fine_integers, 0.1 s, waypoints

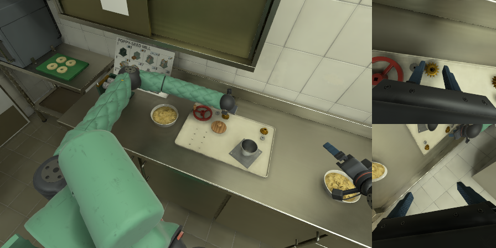R 603 -493 414, 80 34 -50, -6 87 49, 110. L 918 -23 71, 57 4 -82, 7 -100 0, 44. Base. Camera 35 -197 999, 55 28 -79, 51 -86 5
60343,-49282,41408,2134,21407,5974,11000,91844,-2272,7110,-29762,-1029,-9333,4424,0,0,0

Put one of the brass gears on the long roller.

60431,-49326,41425,2155,21460,6004,11000,92017,-2174,4099,-29485,-1987,-9386,4424,2,1,-5
